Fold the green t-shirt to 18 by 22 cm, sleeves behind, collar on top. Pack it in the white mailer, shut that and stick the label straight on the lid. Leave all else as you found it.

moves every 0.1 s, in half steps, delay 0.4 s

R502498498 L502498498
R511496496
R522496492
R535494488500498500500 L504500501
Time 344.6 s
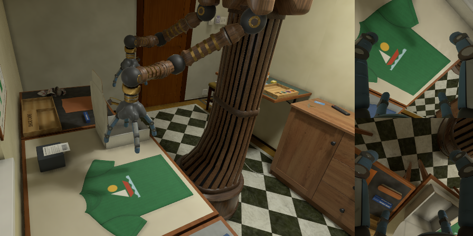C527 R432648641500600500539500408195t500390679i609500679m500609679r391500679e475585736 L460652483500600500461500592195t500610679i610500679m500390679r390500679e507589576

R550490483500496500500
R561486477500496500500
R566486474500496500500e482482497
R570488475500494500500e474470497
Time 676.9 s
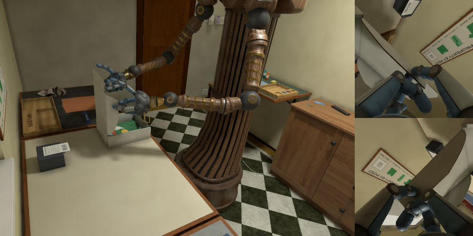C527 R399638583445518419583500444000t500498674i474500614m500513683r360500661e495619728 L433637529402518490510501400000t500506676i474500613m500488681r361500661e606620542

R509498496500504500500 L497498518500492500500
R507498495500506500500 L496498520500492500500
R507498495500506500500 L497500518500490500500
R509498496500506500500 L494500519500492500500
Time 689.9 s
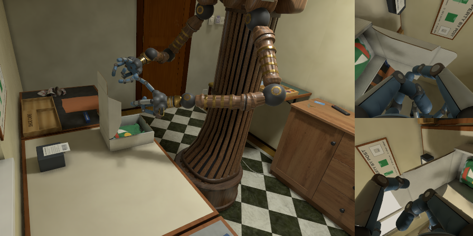C527 R422618588439540431578545457037t500474677i474500614m500530679r360500661e486610735 L456635532403520512479447418002t500509676i474500613m500488679r361500661e626596514

R505454472520490502500 L513496462477516506500
R506454471520490502500 L513496464477516506500
R504456468522488502500 L511494465477514506500
R502460470522488502500 L508494467477514504500
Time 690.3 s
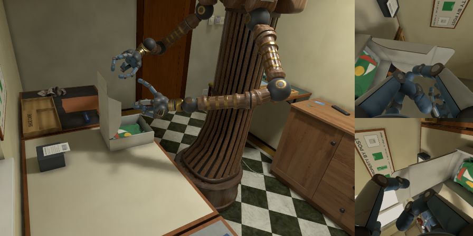C527 R423609583445550433581552471037t500474677i474500614m500530679r360500661e468596730 L459635525404520520472432432002t500509676i474500613m500488679r361500661e626588509

R502464470520488502500 L506494471477516504500
R502468470520488502500 L505494472475516505500
R500474469520490502500 L502496480477516506500
R500480469520490502500 L499496485477516504500
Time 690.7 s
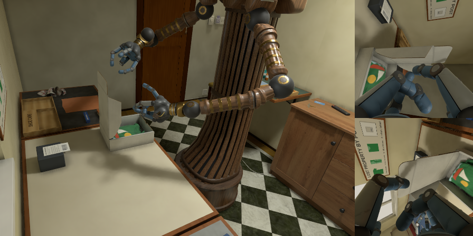C527 R424600576449559438581557487037t500474677i474500614m500530679r360500661e454579720 L461634516406520527468420449002t500509676i474500613m500488679r361500661e625582505

R498488469518488501500 L496494489477514506500
R493492470516486499500 L491494492476514508500
R488494469516484499500 L482496497478516508500
R482496468515482499500 L475496493478516508500
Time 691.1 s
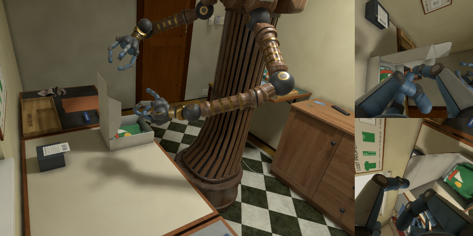C527 R424594568453568444581559503037t500474677i474500614m500530679r360500661e446565708 L462634511409522535466411468002t500509676i474500613m500488679r361500661e621578502

R476498467513482496500 L471498492480514508500e446496496
R474498467513484498500 L469496490482512509500e445496498
R477496469511486498500 L471496490482512507500e449500502
R479496474508488500500 L475496493485510505500e451502503
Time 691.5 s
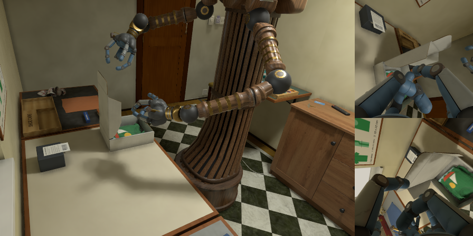C527 R422593561459575449580557520037t500474677i474500614m500530679r360500661e442555699 L459633508412524542469406489002t500509676i474500613m500488679r361500661e615578501

R481498480506490499500 L478496496487508506500e456500504
R485498485504492499500 L482494499489506506500
R488498490504494499500 L486496499493504503500
R493498493504496501500 L490498500496504501500
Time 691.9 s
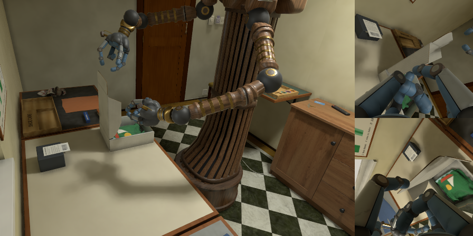C527 R416593553467581452578553535037t500474677i474500614m500530679r360500661e441549690 L452633506415525547474404505002t500509676i474500613m500488679r361500661e605577501

hold
R500498502
hold
hold
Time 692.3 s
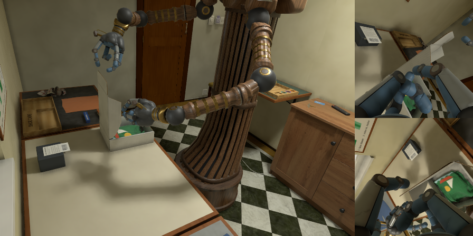C527 R413593549470583454576550542037t500474677i474500614m500530679r360500661e441546685 L448633505417526549478403512002t500509676i474500613m500488679r361500661e600576501

hold
hold
R501500506 L499498504
R501500506
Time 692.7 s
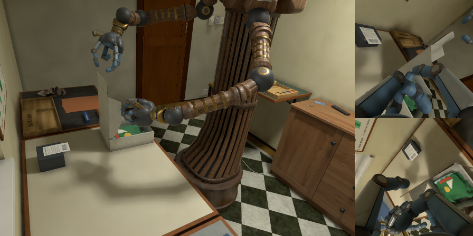C527 R413593548470583454575550542037t500474677i474500614m500530679r360500661e441546685 L448633505417526550478403513002t500509676i474500613m500488679r361500661e600576501

L499498504
R501498504
hold
hold
R502504502
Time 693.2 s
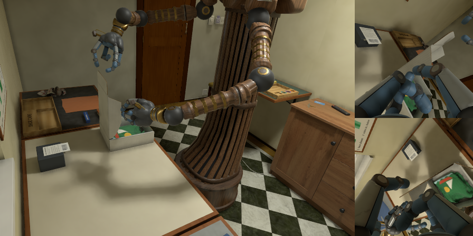C527 R413594549470583454575551542037t500474677i474500614m500530679r360500661e441546685 L448633505417526550478403513002t500509676i474500613m500488679r361500661e599576501

R500510502
R500518502
R500524502
R498528502
R498528502
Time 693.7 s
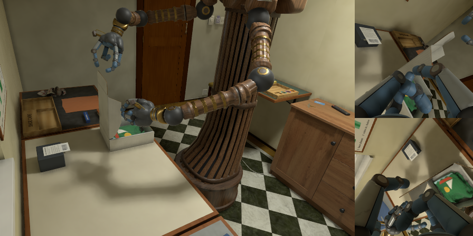C527 R413594549470583454575550542037t500474677i474500614m500530679r360500661e442547685 L448633505417526550478403513002t500509676i474500613m500488679r361500661e599576501

R500528502500500498500
R500528502
R500524502
R500520502
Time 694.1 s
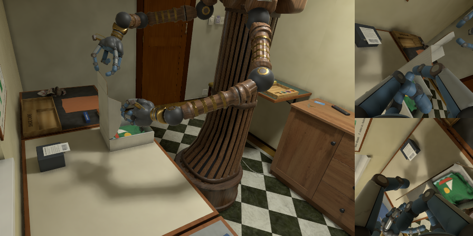C527 R412600548470583454575550542037t500474677i474500614m500530679r360500661e442550685 L448633505417526550478403513002t500509676i474500613m500488679r361500661e599576501

R499512504
hold
hold
hold
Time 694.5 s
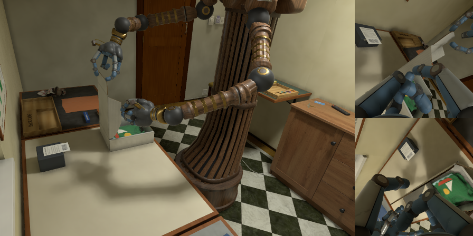C527 R412606548471584454576549542037t500474677i474500614m500530679r360500661e443553684 L448633505417526550478403513002t500509676i474500613m500488679r361500661e599576501

hold
R502498502t500505503m500494500
hold
Rt500505503m500494500
Rt500507501m500494500
Rt500510499m500494500
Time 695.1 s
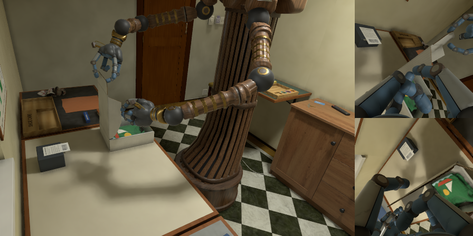C527 R411608548471584454576550542037t500474677i474500614m500530679r360500661e443554685 L448633505417526550478403513002t500509676i474500613m500488679r361500661e599576501

Rt500512497m500494500
Rt500511496m500494500
Rt500508497m500494500
Rt500504498m500494500
